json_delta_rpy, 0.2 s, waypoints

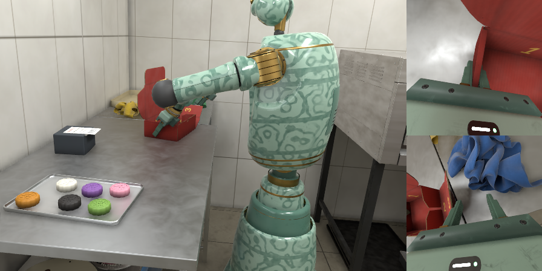R 530 -299 73, 56 25 -79, 6 -96 -26, 55. L 539 92 24, 55 5 -83, 6 -100 -2, 9. Base. Camera -152 1270 445, 36 -89 -30, -92 -39 5

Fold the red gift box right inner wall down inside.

{"right": {"position": {"x": -0.8, "y": 46.7, "z": 23.2}, "rotation": {"roll": 0.0, "pitch": 0.0, "yaw": 0.1}}, "left": {"position": {"x": 2.7, "y": 4.6, "z": -9.5}, "rotation": {"roll": 1.5, "pitch": -0.6, "yaw": 0.0}, "grip": 0.00}}
